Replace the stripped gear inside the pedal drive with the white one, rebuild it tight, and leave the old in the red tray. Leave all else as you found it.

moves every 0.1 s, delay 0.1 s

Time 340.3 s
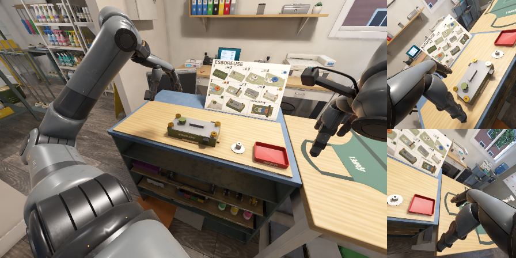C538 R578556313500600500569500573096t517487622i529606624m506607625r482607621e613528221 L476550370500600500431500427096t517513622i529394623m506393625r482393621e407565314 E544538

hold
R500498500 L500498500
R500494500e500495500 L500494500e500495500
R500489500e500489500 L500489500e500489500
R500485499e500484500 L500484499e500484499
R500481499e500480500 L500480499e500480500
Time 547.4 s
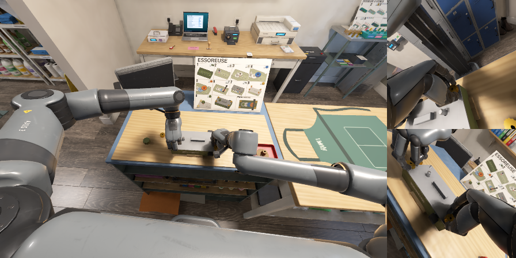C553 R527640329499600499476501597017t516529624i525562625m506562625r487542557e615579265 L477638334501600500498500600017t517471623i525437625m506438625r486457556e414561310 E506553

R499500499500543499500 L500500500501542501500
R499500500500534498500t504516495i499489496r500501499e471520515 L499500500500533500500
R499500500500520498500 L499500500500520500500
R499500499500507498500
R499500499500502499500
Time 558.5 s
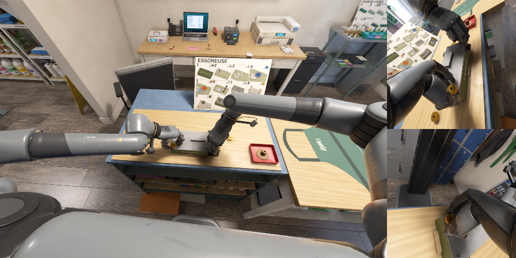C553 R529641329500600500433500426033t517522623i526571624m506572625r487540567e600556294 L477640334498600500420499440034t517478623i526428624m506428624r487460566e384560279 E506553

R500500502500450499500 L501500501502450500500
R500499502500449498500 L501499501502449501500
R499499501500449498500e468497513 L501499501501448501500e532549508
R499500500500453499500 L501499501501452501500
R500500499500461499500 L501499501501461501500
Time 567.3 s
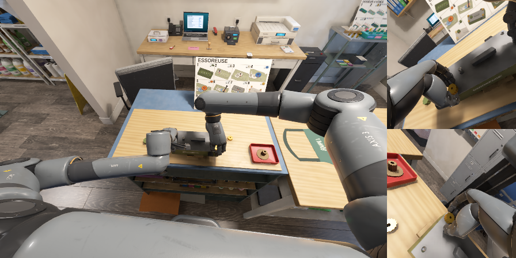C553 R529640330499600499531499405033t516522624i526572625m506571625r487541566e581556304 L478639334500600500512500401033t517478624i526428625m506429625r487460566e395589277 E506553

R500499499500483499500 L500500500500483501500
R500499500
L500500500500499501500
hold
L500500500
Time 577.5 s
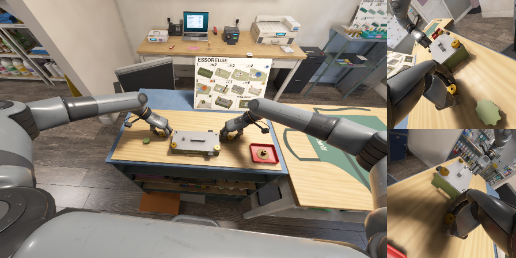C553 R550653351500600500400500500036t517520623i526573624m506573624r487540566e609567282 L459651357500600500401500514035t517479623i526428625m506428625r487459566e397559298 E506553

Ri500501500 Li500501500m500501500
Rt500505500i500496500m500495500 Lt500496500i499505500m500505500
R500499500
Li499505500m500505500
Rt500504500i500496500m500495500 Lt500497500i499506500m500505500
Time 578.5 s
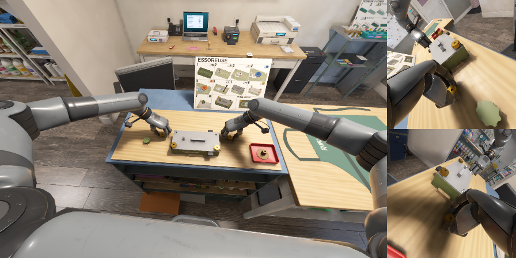C553 R550653351500600500400500500021t517527624i525566624m506564625r487540566e609567283 L459651357500600500401500514020t517474624i525438625m506437625r487459566e397559298 E506553

Rt500501499i500501500m500499499 Lt501487496i500506497m500505497r500500497
Rt501508498i500499499m500497498r500500499 Lt502483496i499507498m500506498
Rt501514497i500497499m500493498r500500497 Lt502485496m500506498r500500497
Rt501510498m500495498 L500495500i499508498m500507498r500500497
Rt500509498i500495499m500494498r500500497 L500487500i499509497
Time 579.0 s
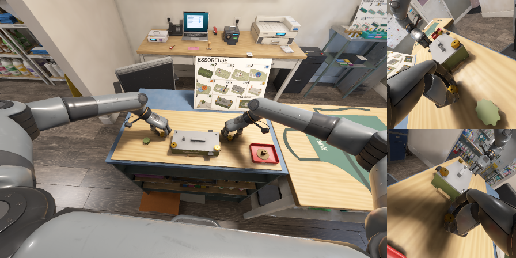C553 R550653351500600500400500500018t517529623i525564624m506563624r487540565e609567282 L459651357500600500401500514017t517472623i525439625m506438624r487459563e397559298 E506553

R499494499t500509498r500500497 L503480499500491500500r500500497
R499485499500499500500 L507477499500478500500
R497480499500491500500r500500497 L509480498500472500500m500507497r500499497
R493482498500480500500r500500497e490495512 L509486498500472500500e493475493
R491485499500474500500t501511497e483497518 L509490499500472500500e498474495
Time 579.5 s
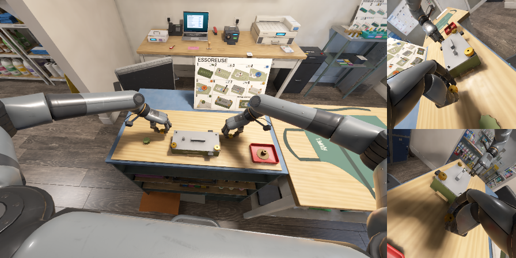C553 R549648351500600500400500494018t517529623i525564624m506562624r487540561e609565283 L461642356499600500401499487017t517472623i525439625m506438625r487459559e392551293 E506553

R491488501500473500500t501513497i500495499m500493498r500501498e481499518 L508492499500474499500r500499498
R492491500499474500500t501514496i500494498m500492497r500501498e480500517 L509494497499477499500e494497492
R492492499499475500500t501514496i499493498e480500515 L509495497499479499500e491514489
R491492499500475500500r500501499e478500517 L509495497500478499500e490525484
R489492499500469499500e473499518 L510494497501471500500e492532484
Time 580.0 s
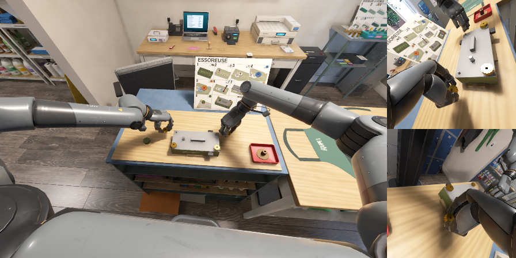C553 R545642350500600500415500447017t517530623i525564624m506562625r487541557e599564292 L466638356499600499418499443017t517472623i525439625m506438624r486458556e389546290 E506553

R487491499500461499500e465497521 L512493499501464500500
R486490499500457500500e463496520 L513492500501461500500
R486491499500456499500e463494518 L513492500501460500500
R486492499500456499500 L513492500501459501500
R486492499500456499500 L514493499500460501500
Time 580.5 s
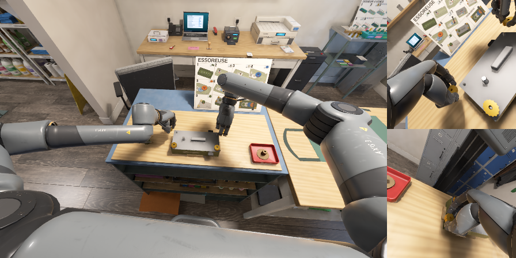C553 R538637350500600500472500404017t517530623i525564624m506562625r487542557e582562302 L472634355500600500471500404017t517472623i525439625m506438624r486458556e389562287 E506553

R485493498500456499500e473488509 L514495499500460501500
R486495498500458499500e477484508 L512498499500462501500
R490503499500470499500e485492503 L509505499500474501500
R495511499500483500500 L505512499500488502500
R498509499500492500500t501511497i500495499m500493497r500501499 L502510499
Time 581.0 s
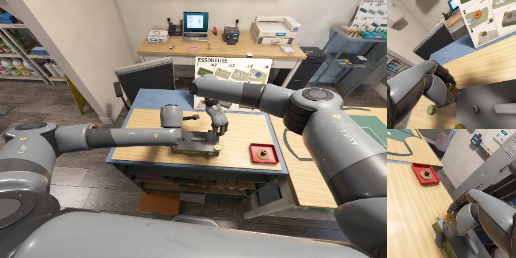C553 R531634349500600500546500411017t517530623i525564624m506562625r487542557e568558306 L479633354501600501537501407017t517472623i525439625m506438624r486458556e403576297 E506553

R499503500t500509498i500496499m500494498
L499500500500500500500
hold
hold
R500501499501501500500 L501501500
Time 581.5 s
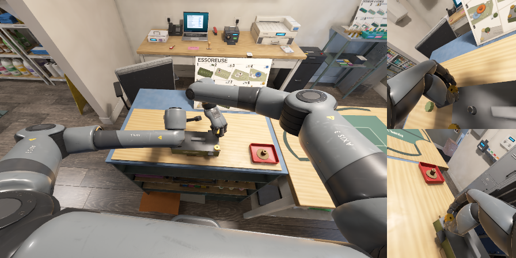C553 R530637349500600500552500415018t516529623i525564624m506562625r486543556e567559306 L479635354499600501540501409017t517472623i525439625m506438624r486458556e405578297 E506553

R500502499 L501502500499500500500
R500503500 L501503500
R500503500 L500503500
R500503500 L500503500
R500503500 L500503500
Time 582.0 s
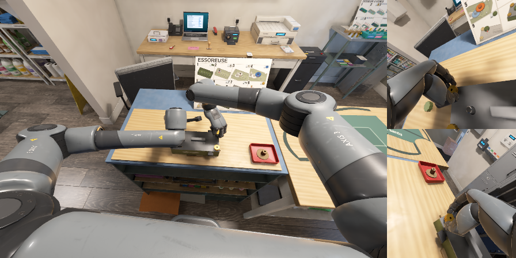C553 R530638349500600500552500414018t516529623i525564624m506562625r486543556e567560306 L479637354499600500540500409017t517472623i525439625m506438624r486458556e405578297 E506553

R500503500 L500503500
R500502500 L500502499
R500501499 L500501499
hold
L500500500
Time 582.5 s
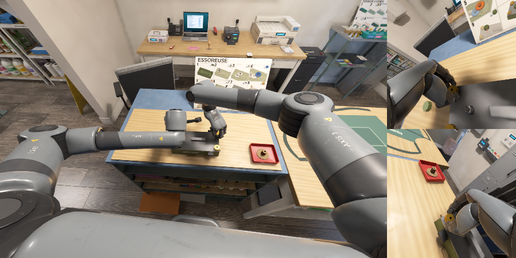C553 R530639349500600501552500414018t516529624i525564624m506562625r486543556e567560306 L479638354499600500540500409017t517472623i525439625m506438624r486458556e406579297 E506553

hold
R500500500500501500500 L500500500500501500500
R500500500500510500500 L500500499500510500500e492492498
R500500500500521500500 L500500499500521500500
R500500500500533501500 L500500498500533500500
R500500500500543501500e515503497 L500500498500542500500e474474487
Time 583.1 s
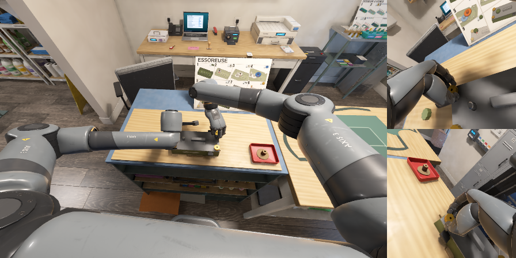C553 R530639349501600501531500405018t516529624i525564624m506562625r486543556e567561306 L479638355499600500519500402017t517472623i525439625m506438624r486458556e402576296 E506553

R500500500500547500500t501510497m500494497 L500500497500547499500
R500501500500547500500t502512497m500493497 L500500497499548499500
R501500500500546501500t502513496i500495498m500492496e535500490 L500500497499547500500
R501500499500544501500t502514496i500494498 L499500497500545499500
R501500499500538500500t501514496 L499500497500539499500
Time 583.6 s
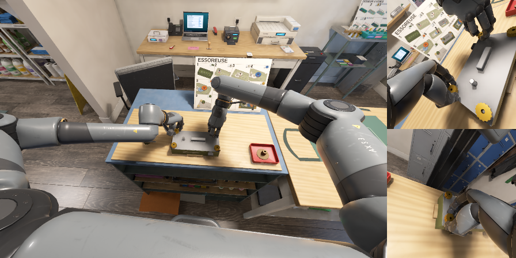C553 R530640349501600500446501416017t517529623i525564624m506562624r486543556e581562302 L480638354498600501436499423017t517471623i525439625m506438624r486458556e392561291 E506553

R500500499500531500500 L499500498499532500500
R500500499501528501500e526495487 L498500499499528500500
R500500499501527501500 L498500499500526500500
R500500499500527500500t501510497i500496499m500494497 L498500499500526500500
R500500499500530500500t501512497i500495499m500493497 L498500499499531501500e507514507
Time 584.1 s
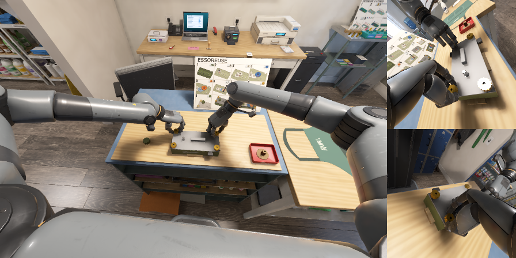C553 R530640349501600500408501460017t516529623i525564624m506562624r486543556e596561295 L479638354499600501404499472017t517471623i525438625m506438624r486458556e396546298 E506553

R500500499500535500500t502514496i500494499m500491497e525488482 L498500499499536501500
R501500499501537500500 L498500498499538500500
R501501500501536499500 L498500499499537500500
R501501499501534500500e512481491 L498500499499535500500
R500501499501532500500e511490490 L498500499499532501500
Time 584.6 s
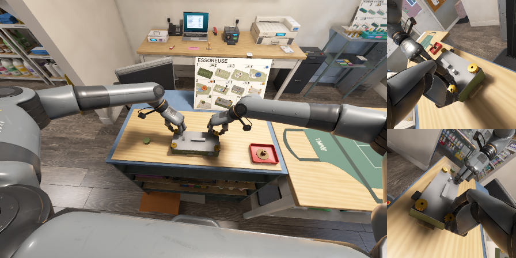C553 R530640349501600499403501526017t517530623i525564624m506562624r486543556e608555287 L479639353500600501407500538017t517471623i525438625m506438625r486458556e403554304 E506553

R500501499500530500500e512513485 L498500499499531501500
R500501498500531500500 L499500499500532501500
R500501498501535500500 L498500500500535501500
R500501498501541499500 L498500500500541501500t501490498i500506499m500506498r500499500
R499501498501545499500 L498500500500545501500e535500514
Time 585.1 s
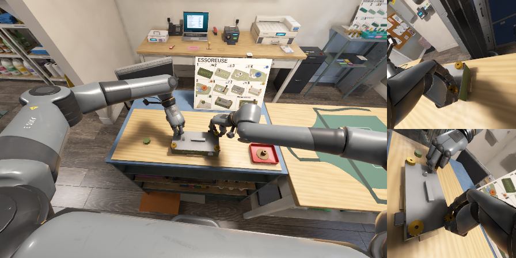C553 R530640348500600498438501578017t517530623i525564624m506562625r486543556e613561279 L479638353500600500449500586017t517472623i525439625m506438625r486458556e417559311 E506553

R499501499501547499500 L498500501500546501500e535494513
R499501499501548499500 L498500502500547501500m500505498
R499501499501548499500 L499500501500547500500t502489497e525497507
R499500499500544499500 L499500501501544500500t502487497i500507498m500506498
R499500500500537499500e472519513 L499500501501536500500t502486496i499507497m500507497
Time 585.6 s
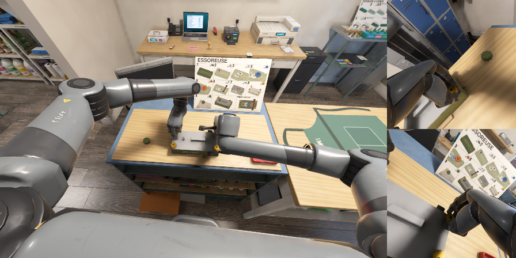C553 R529640349498600499522501598017t517530623i525564624m506562625r486543556e605580279 L478638353500600500535500593017t517472623i525439625m506438625r486457556e434558317 E506553

R499500500500527499500 L499500500500526500500t502485496i499508497
R499500500500513498500 L499500500500513501500
hold
R500500499t500512497m500492496
Rt500509498i500496499m500494497
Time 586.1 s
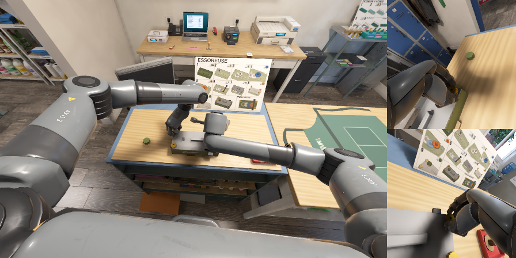C553 R529640349500600500551500586017t517529623i525564624m506562625r486543556e596586283 L479638354500600500564500577017t517472623i525440625m506438624r486457556e436557318 E506553

Rt500505499i500497499m500496498 Lt501491498i500504499m500504499
R499500500t500501500i500499500m500499500 L500499500t500498500i500501500m500501500
R499499501t500499500i500501500m500501500 L501499499500498500500t500501500i500499500m500499500
R499499500500499500500i500502500m500502500 Lt500501500i500499500m500499500
R499499500500494500500t500499500i500502500m500502500 L501500500500494499500t500502500i500498500m500498500
R500500499500483500500t500498500i500503500m500502500 L501499500500483499500t500502500i500497500m500497500
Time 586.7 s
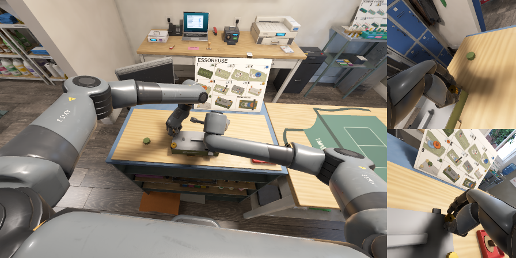C553 R529640349500600500550500587021t517527624i525565625m506564625r486543556e596586283 L479638354500600500562500579021t517475624i525438625m506437625r486457556e437557318 E506553

R500500499500471500500t500494500i501505500m500508500r500499503 L500499500500470500500t500506500i501490500m500491500r500501503
R500500498500459501500m500509500r500498506e531476487 L500500501500458500500t500504500m500493500r500502506e489502498
R501499498500450501500t500497500i500504500m500507500r500498507 L500501501500450500500t500502500i501494500r500503506
R501499498499447500500m500501500r500498506 L500500500500447499500r500502507e470500492
R501499499500448500500r500499505 L498500499500449499500t500499500
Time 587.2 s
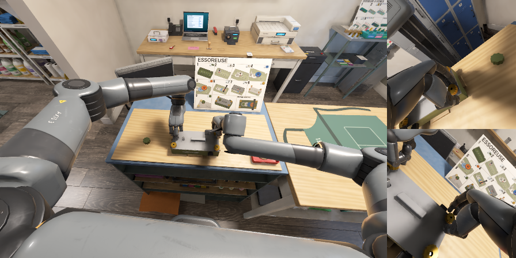C553 R529640348500600499481501598034t516522624i526571625m506573625r487541562e609576278 L479638354499600500494500600034t517479624i526428625m506429625r487459562e431559317 E506553

R501499500500453501500e510459505 L498499499500453499500
R501499500499457501500 L499500499500457499500r500500502
R501498502499463501500 L500500499500463499500r500500501e470494486
R501499503500469501500r500500501 L501500498500468499500
R501499502500471500500e490486513 L501500498500470500500
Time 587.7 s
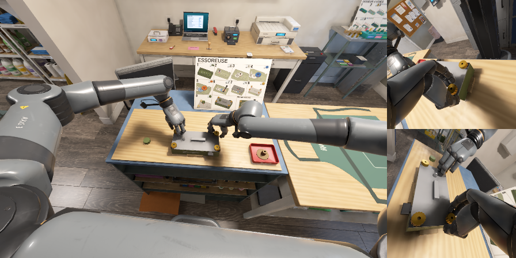C553 R530640348501600499415501553033t517522624i526572625m506572625r487540566e612555282 L479638354499600500423499564033t517478624i526428625m506429625r487460567e414557310 E506553

R500499501500470500500 L500500499500470500500
R500498500499467500500e489517509 L500499499501468499500e478487486
R500498500499461500500 L500500499501462500500
R500499499499458500500 L499500499501459500500
R499499500499463500500 L500500499501464499500
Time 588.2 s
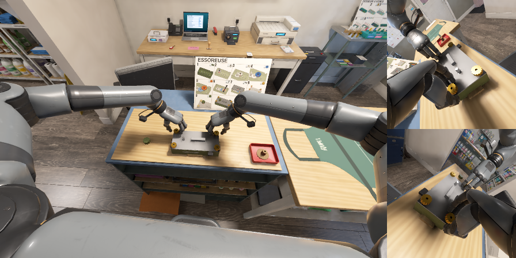C553 R530639349501600501400501491033t517522624i526572625m506572625r487540567e606557288 L478638354498600500400498503033t517478624i526428625m506429625r487460567e401551302 E506553

R499500500499471500500 L501499499501471499500
R500500500499474500500 L502500499500475499500
R500500500499474499500 L503500498500476499500
R500499500500474499500e476500514 L502500498500474500500e485522486
R499499501500469499500 L501500498500469500500
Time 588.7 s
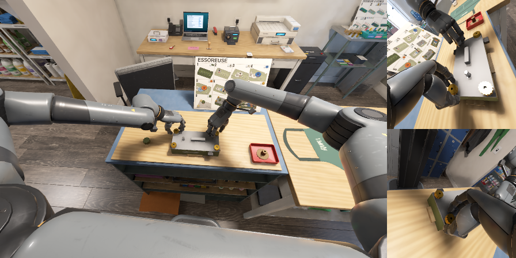C553 R530640349500600500420500439033t517522624i526572625m506572625r487540567e593563296 L479638354499600500413499451033t517478624i526428625m506429625r487460567e395546297 E506553

R500500501500464499500 L499500500501463500500
R499500501500457499500e461497516 L499500500501457500500
R500500501500451499500 L500500500501450500500
R500500502500448499500e462495511 L502500501501447500500e517533508
R499501501500448499500 L502500501501447501500
